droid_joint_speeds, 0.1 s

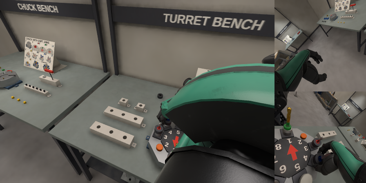R joints 79 108 -120 91 141 -49 -102, 218 -529 121, -4 -1 -100, 62 78 -3, 34, tips 15 22 124, 24 70 125, 6 71 125, -9 40 59, -21 40 54. L joints 95 87 -76 109 82 -74 23, 454 406 448, -1 0 -100, -100 -1 1, 43, tips 15 -17 125, 24 -76 125, 6 -76 125, -10 -41 66, -22 -39 59. Torso joints 426. Base. Head -51 38. Camera 55 -67 678, 49 -61 -62, -78 -63 0

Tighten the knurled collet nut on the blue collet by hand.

[-0.48, 0.31, 0.20, 0.65, -0.10, 1.38, 1.44, 0.80, -0.011, -0.034, 0.007, 0.001, 0.017, 0.007, 0.004, 0.014, 0.008, -0.010, 0.010, -0.005, -0.001, 0.002, -0.011, 0.00, -0.01, 0.00, -0.01, 0.00, 0.00, 0.00, 0.55, 0.000, 0.000, 0.000, 0.000, 0.000, 0.000, 0.000, 0.000, 0.000, 0.000, 0.000, 0.000, 0.000, 0.000, 0.000, 0.000, 0.000, 0.000, 0.00, 0.00, 0.00]
